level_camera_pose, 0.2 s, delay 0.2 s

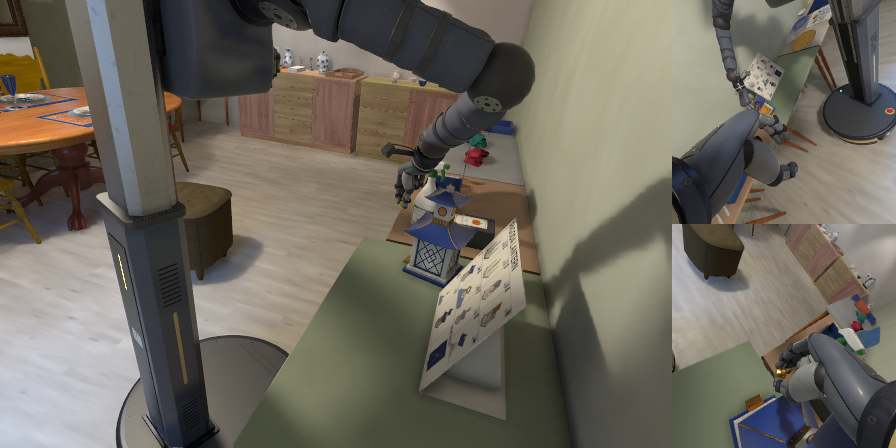R 210 432 971, 1 100 0, -14 0 99, 12, tips 15 34 124, 23 61 125, 6 61 125, -10 42 56, -22 42 51. L -214 205 1271, 3 100 1, -50 1 86, 36, tips 15 -21 124, 24 -72 125, 6 -72 125, -10 -40 66, -22 -39 59. Base. Camera 607, 3 47 88, 100 -6 0
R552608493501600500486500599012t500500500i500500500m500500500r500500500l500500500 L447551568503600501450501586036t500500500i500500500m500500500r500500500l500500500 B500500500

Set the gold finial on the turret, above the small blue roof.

R558591489501600500446500584000t501509497i499495498m500496498
